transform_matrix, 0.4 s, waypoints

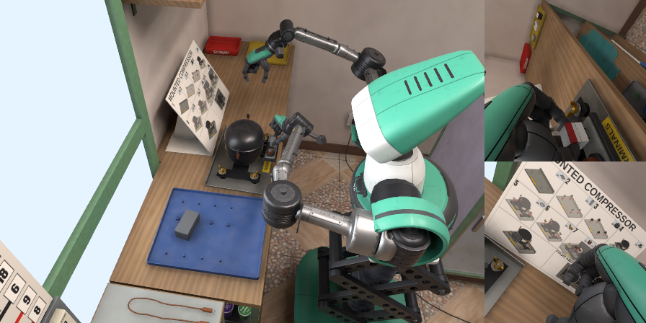R 486 -477 1039, -1 0 -100, 100 0 -1, 30, tips 15 16 125, 15 78 125, 6 44 74, -10 40 66, -21 39 59. L 388 -281 916, 48 -3 -87, 4 100 -2, 11, tips 15 -28 124, 15 -64 125, 6 -45 63, -10 -43 56, -22 -42 51. Base. Camera 374 719 1848, 9 -68 -73, -99 -14 0
right matrix: -0.001 1.000 -0.009 0.486 1.000 0.001 0.003 -0.477 0.003 -0.009 -1.000 1.039; gripper: 0.030; thumb: 0.015 0.016 0.125; index: 0.015 0.078 0.125; middle: 0.006 0.044 0.074; ring: -0.010 0.040 0.066; little: -0.021 0.039 0.059
left matrix: -0.874 0.040 0.484 0.388 0.027 0.999 -0.033 -0.281 -0.485 -0.016 -0.875 0.916; gripper: 0.011; thumb: 0.015 -0.028 0.124; index: 0.015 -0.064 0.125; middle: 0.006 -0.045 0.063; ring: -0.010 -0.043 0.056; little: -0.022 -0.042 0.051
base: 0.000 0.000 0.000

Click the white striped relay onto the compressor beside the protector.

right gripper: 0.031; thumb: 0.015 0.015 0.125
left matrix: -0.874 0.040 0.485 0.393 0.026 0.999 -0.036 -0.282 -0.486 -0.019 -0.874 0.911; gripper: 0.000; thumb: 0.018 -0.060 0.110; index: 0.021 -0.033 0.110; middle: 0.006 -0.044 0.063; little: -0.021 -0.041 0.052
